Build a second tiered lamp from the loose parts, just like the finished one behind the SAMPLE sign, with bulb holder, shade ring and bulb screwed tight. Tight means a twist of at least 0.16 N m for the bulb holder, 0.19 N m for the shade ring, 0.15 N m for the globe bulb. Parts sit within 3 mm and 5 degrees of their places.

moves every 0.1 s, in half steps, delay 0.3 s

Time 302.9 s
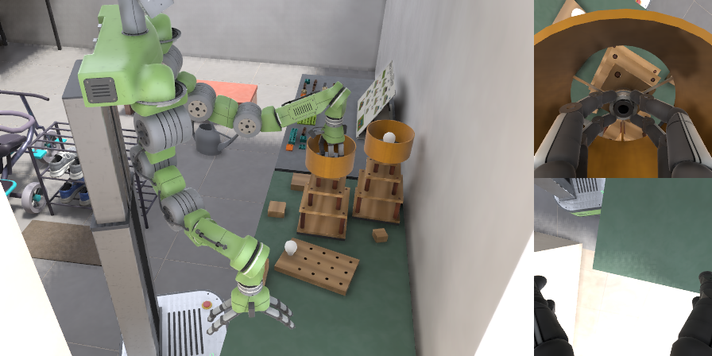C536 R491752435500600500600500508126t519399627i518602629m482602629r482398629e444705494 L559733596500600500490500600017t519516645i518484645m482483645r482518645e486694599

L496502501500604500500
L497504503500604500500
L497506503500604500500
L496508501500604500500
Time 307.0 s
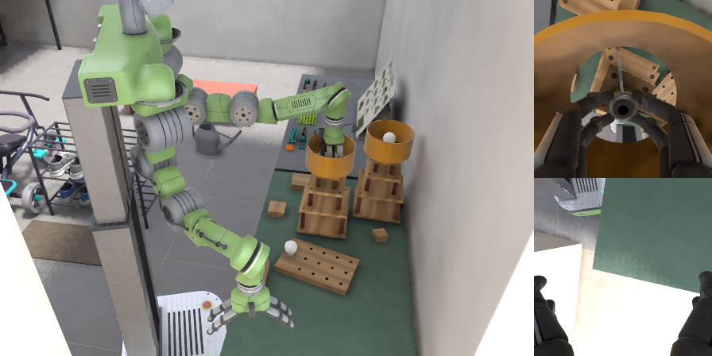C536 R491752435500600500600500508126t519399627i518602629m482602629r482398629e444705494 L559733596500600500516500401029t520522645i518477646m482479645r482524646e483683600

L496454501m500501500
L496452501500494500500i500501500
L495450497500486500500m500502500
L493440490500468500500
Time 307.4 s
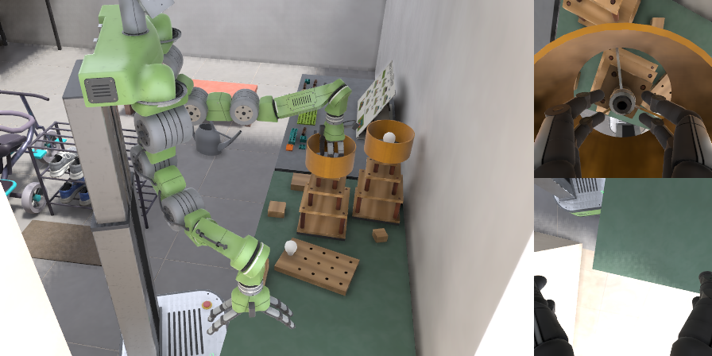C536 R491752435500600500600500508126t519399627i518602629m482602629r482398629e444705494 L559727596500600500517500401050t519533646i518467647m482465647r482533647e483680600

L487434477500450500500
Re502502499 L476436453500432500500e490458478
Re502504499 L463448427501422502500e478460467
Re502504499 L452472410501414502500e470480459
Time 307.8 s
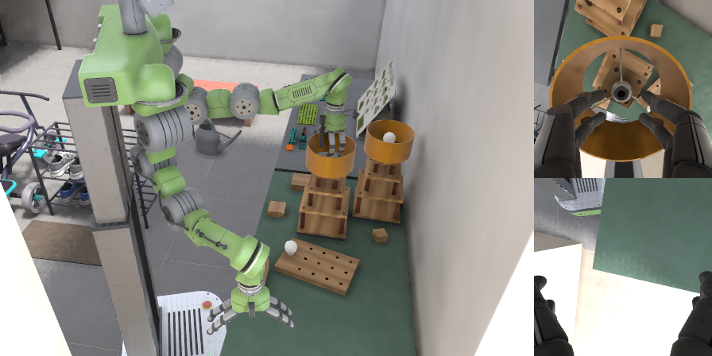C536 R491752435500600500600500508126t519399627i518602629m482602629r482398629e444705494 L558715593501600500537500407050t519533646i518467647m482467646r482533647e484674598

Re502506499 L443496400498410501500e463504458
L437520401498408501500e458522460
L433538411499410502500e455530465
L432556422499410502500e451538472
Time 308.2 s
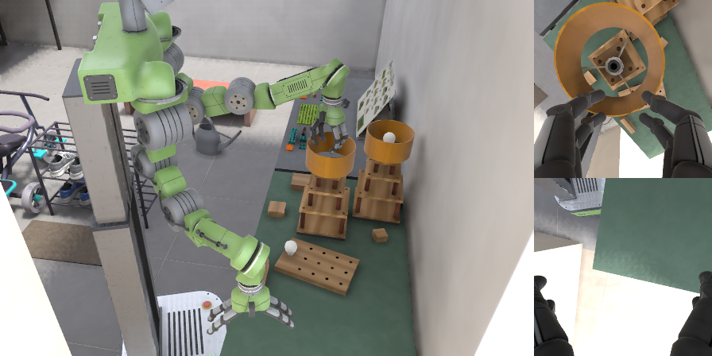C536 R491752435500600500600500508126t519399627i518602629m482602629r482398629e444706494 L549708576501600500583500445050t519533646i518467647m482467646r482533647e477670591

L432568430498408501500e448544479
Re502492499 L435578439500408500500e455562481
L441588446499408502500
L453600459498408501500
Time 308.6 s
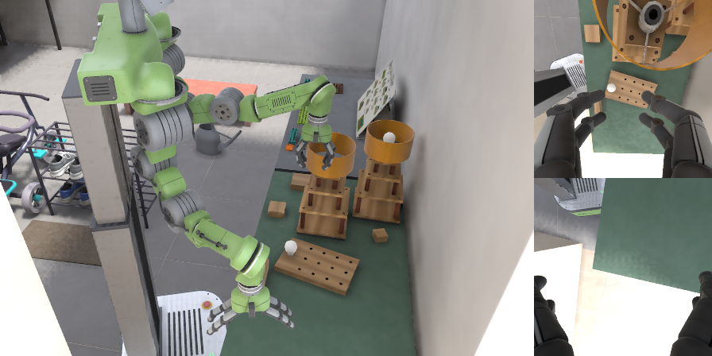C536 R491752435500600500600500508126t519399627i518602629m482602629r482398629e444706494 L536719558501600500600499507050t519533646i518467647m482467646r482533647e466678585

L468610474498408501500
L479616485498408501500
L487616491498408501500
L490618494500408500500
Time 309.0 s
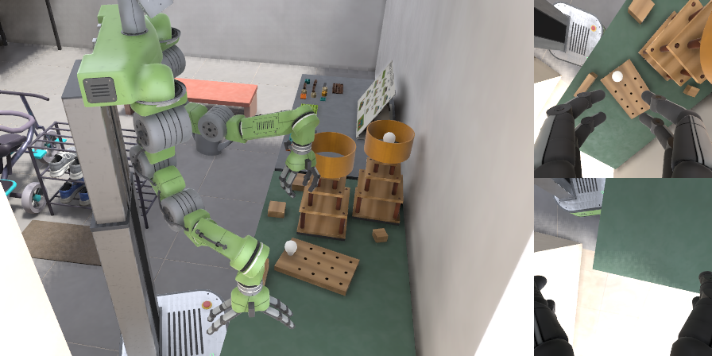C536 R491752435500600500600500508126t519399627i518602629m482602629r482398629e444705494 L527736550500600500580499560050t519533646i518467647m482467646r482533647e459695582

L493614496499410498500
L496600499499420498500
L496582501498434499500
L499558502498454499500
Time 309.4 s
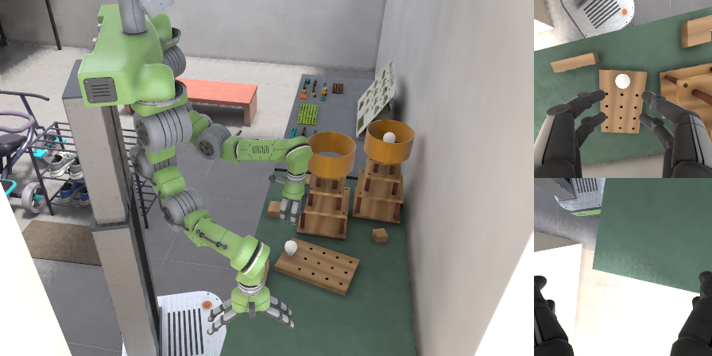C536 R491752435500600500600500508126t519399627i518602629m482602629r482398629e444705495 L524764547499600501518499598050t519533646i518467647m482467646r482533647e457710583

L499534502499472496500
L501514502499486496500
hold
hold
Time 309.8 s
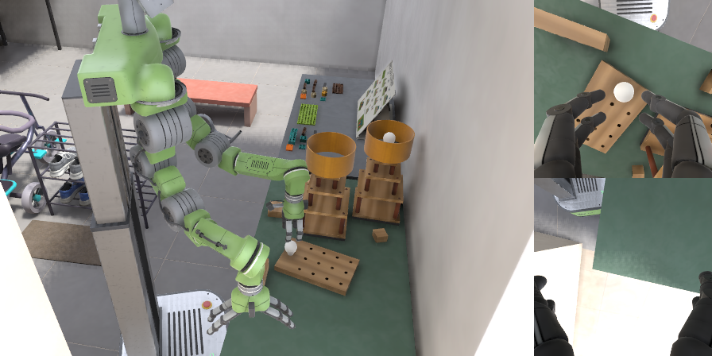C536 R491752435500600500600500508126t519399627i518602629m482602629r482398629e444705494 L524777547499600500484500599050t519533646i518467647m482467646r482533647e456714583

hold
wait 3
L500498500
hold
hold
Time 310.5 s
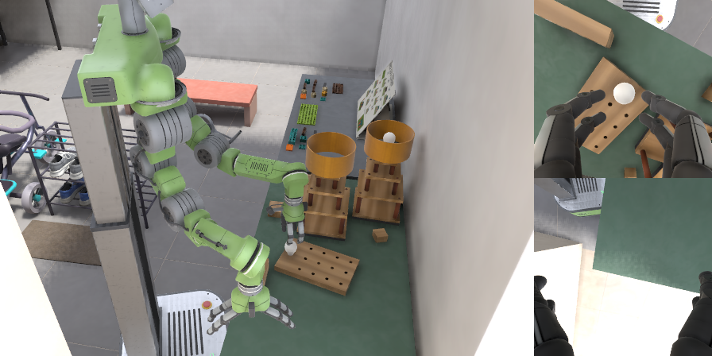C536 R491752435500600500600500508126t519399627i518602629m482602629r482398629e444705494 L524778547500600500481500598050t519533646i518467647m482467646r482533647e456714583

hold
L497508505
L498520507
L498534507
L497544505
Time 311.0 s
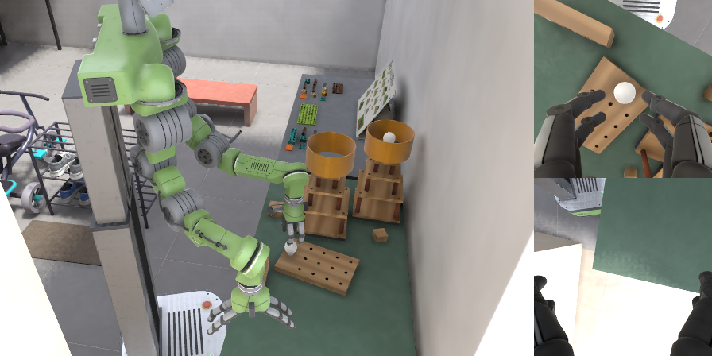C536 R491752435500600500600500508126t519399627i518602629m482602629r482398629e444705494 L524778547500600500481500598050t519533646i518467647m482467646r482533647e456714583

L497548505
L499540502500500500500
L496530501
L498520501
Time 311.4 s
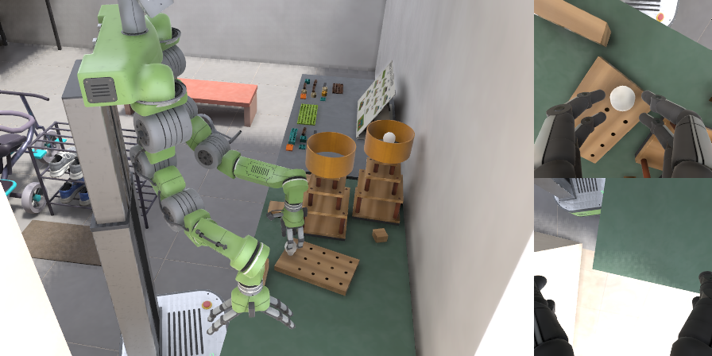C536 R491752435500600500600500508126t519399627i518602629m482602629r482398629e444705494 L524787548500600500481500598050t519533646i518467647m482467646r482533647e456716583

L498510501
hold
hold
hold
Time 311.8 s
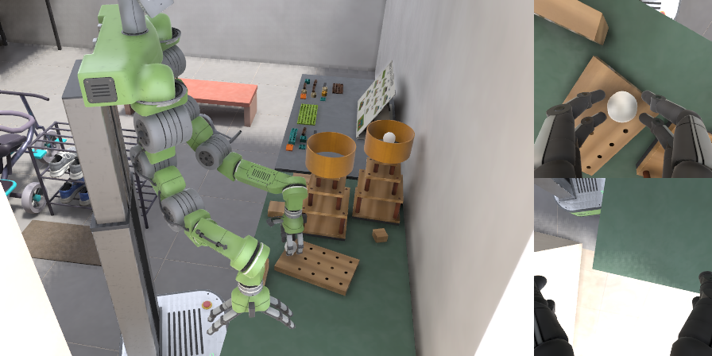C536 R491752435500600500600500508126t519399627i518602629m482602629r482398629e444705494 L524792548500600500481500598050t519533646i518467647m482467646r482533647e457716583

Lt500498500i500503500m500503500r500497500
Lt500496500i500505500m500505500r500495500
Lt500496500i500505500r500495500
Lt500496500i500505500m500505500r500495500
Lt500496500i500505500m500505500r500495500
Lt500496500i500505500m500505500r500495500
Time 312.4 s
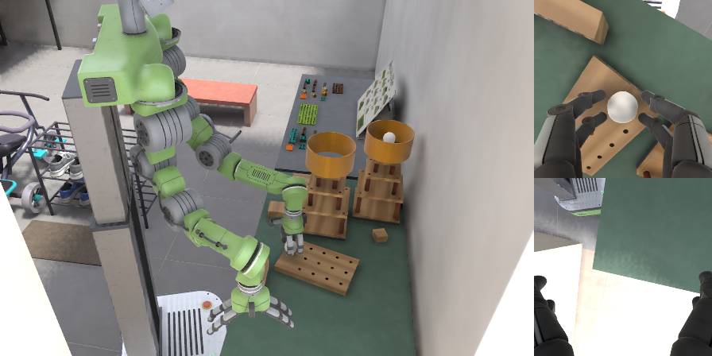C536 R491752435500600500600500508126t519399627i518602629m482602629r482398629e444705494 L524792548500600500481500598044t519531646i518470647m482470646r482530647e457716583

Lt500496500i500505500m500505500r500495500
Lt500496500i500505500m500505500r500495500
Lt500496500i500505500m500505500r500495500
Lt500496500i500500499m500505500r500500499
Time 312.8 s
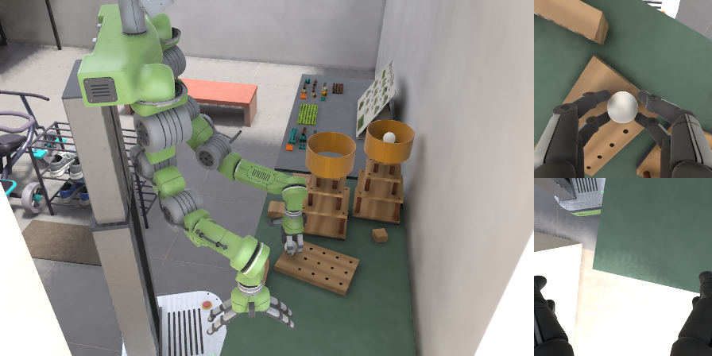C536 R491752435500600500600500508126t519399627i518602629m482602629r482398629e444705494 L524792548500600500481500598033t519525646i518476647m482476646r482523647e457716583

Lt500496499i500508497m500507498r500492497
Lt500488495i500521492m500519492r500479492
Lt500480491i500532486m500529486r500469486
Lt499478491i500532485m500530485r500468485
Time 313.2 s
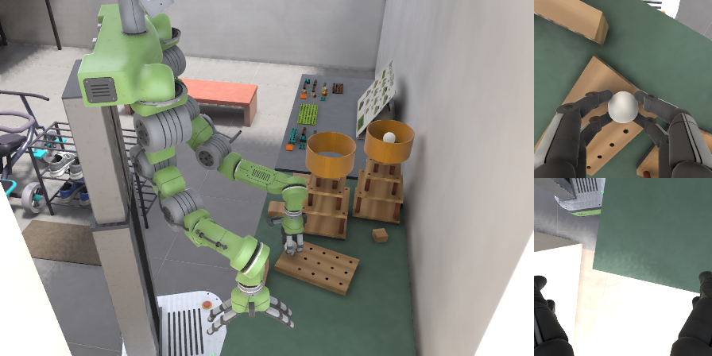C536 R491752435500600500600500508126t519399627i518602629m482602629r482398629e444705494 L524792548500600500481500598030t519523647i518477647m482479647r482523647e457716583

Lm500528486
L497488503
L497476503
L498468501r500470486
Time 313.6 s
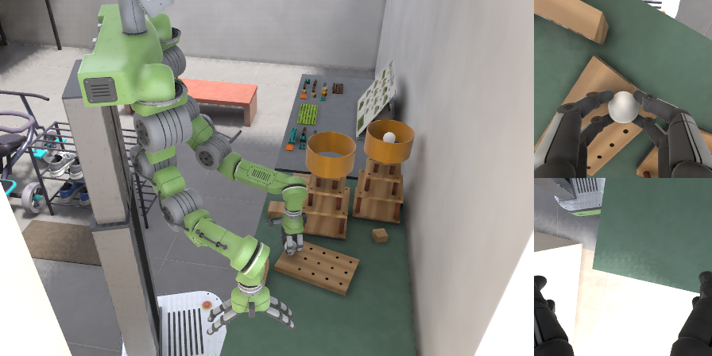C536 R491752435500600500600500508126t519399627i518602629m482602629r482398629e444705494 L524792548500600500481500598024t519520646i518480646m482482645r482519646e457716583

L498466501
L498464501
L498464501
L501462502500496500500
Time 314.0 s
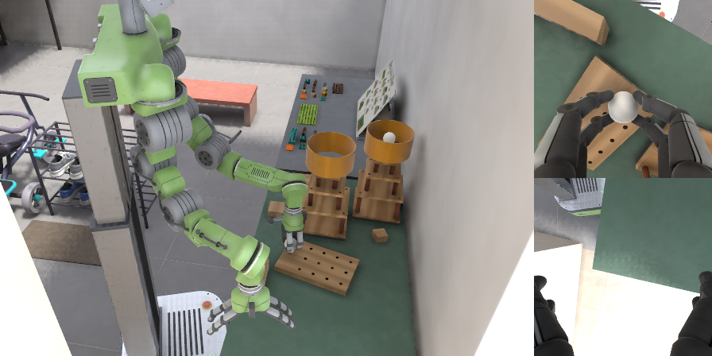C536 R491752435500600500600500508126t519399627i518602629m482602629r482398629e444705494 L524787548500600500481500598024t519520646i518480646m482482645r482519646e456716583

L499464502500492500500
L499464502500488500500
L498464501500486500500
L499462502500484500500
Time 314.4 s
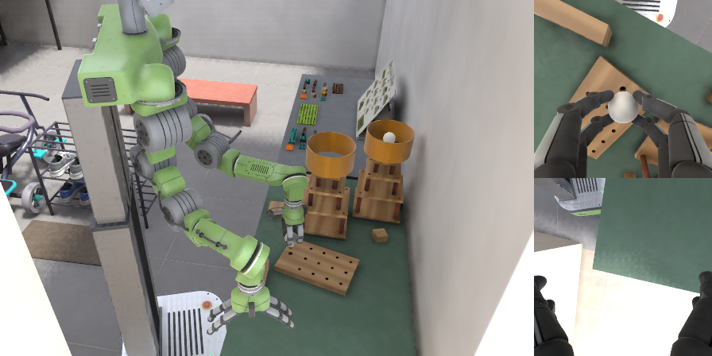C536 R491752435500600500600500508126t519399627i518602629m482602629r482398629e444705494 L524780548500600500479500598024t519520646i518480646m482482645r482519646e456715584

L499462502500484500500
L499462502501484502500
L499464502501482502500
L499462502500482500500
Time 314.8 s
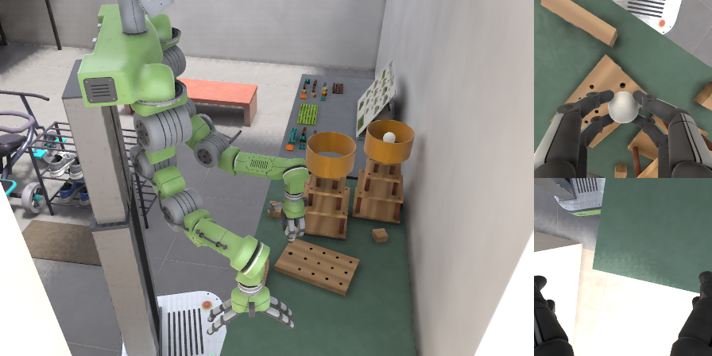C536 R491752435500600500600500508126t519399627i518602629m482602629r482398629e444705494 L524772548501600500469500595024t519520646i518480646m482482645r482519646e455714584

L499456502500480500500
L499438504500472500500
L502416506500462500500
L503394510500452500500
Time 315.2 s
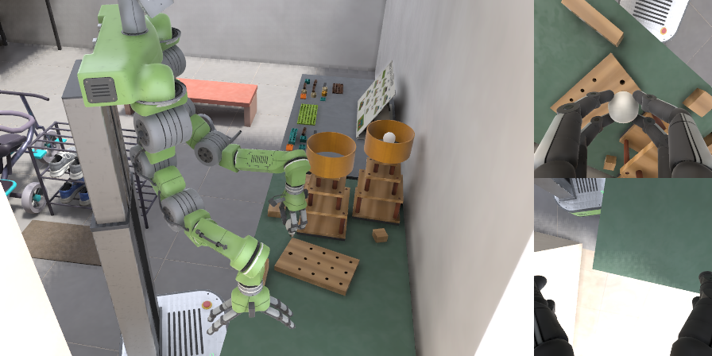C536 R491752435500600500600500508126t519399627i518602629m482602629r482398629e444705494 L525765548500600500457500590024t519520646i518480646m482482645r482519646e456712583

L505380511501444502500
L508374514501440502500
L512372520501440502500
L515374531501440502500
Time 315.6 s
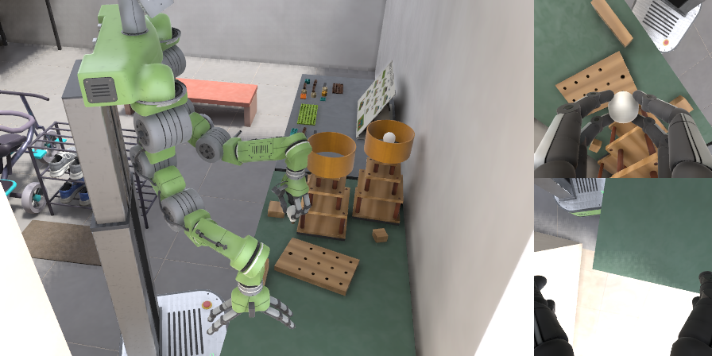C536 R491752435500600500600500508126t519399627i518602629m482602629r482398629e444705494 L525743550500600500429501570024t519520646i518480646m482482645r482519646e459705583

L520380542501440502500
L531394558500442500500
L543408571500442500500
L553424577500444500500
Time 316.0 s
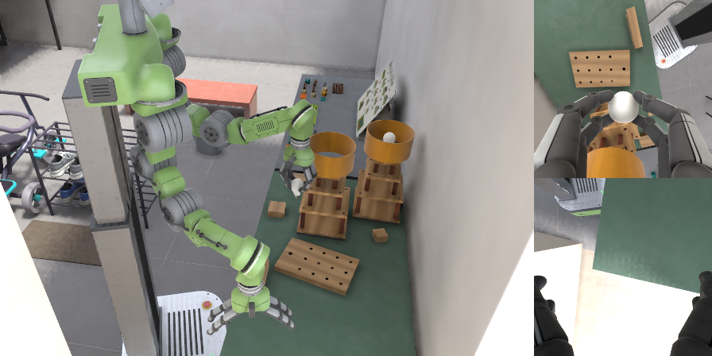C536 R491752435500600500600500508126t519399627i518602629m482602629r482398629e444705494 L528721554500600500408500539024t519520646i518480646m482482645r482519646e463683584

L560434574502446499500
L567452577502448499500
L572466579502448499500
L568482587499448498500
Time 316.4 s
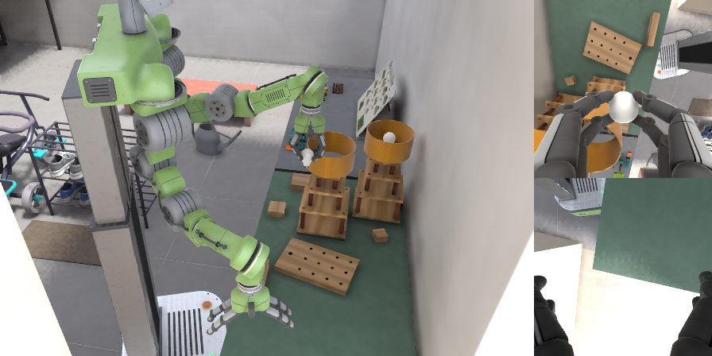C536 R491752435500600500600500508126t519399627i518602629m482602629r482398629e444705494 L540701570500600500400500494024t519520646i518480646m482482645r482519646e470667589

L559494589499448498500e550490538
Re502496499 L543522579499452498500e536516533
L529552560501456498500
L516576535501464498500
